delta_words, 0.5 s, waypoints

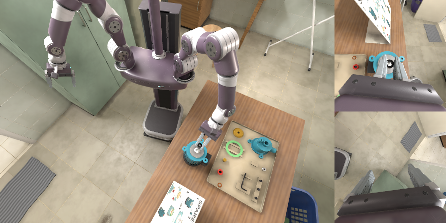R -588 650 499, -36 90 -23, -84 -42 -34, 94. L 141 753 186, -45 70 -55, -77 1 63, 21. Base. Camera 1004, -3 89 45, 100 3 0

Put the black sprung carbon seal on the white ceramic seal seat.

R right 0 tipaway 0 L left 8 down 16 near 12 tipaway 0 close 21
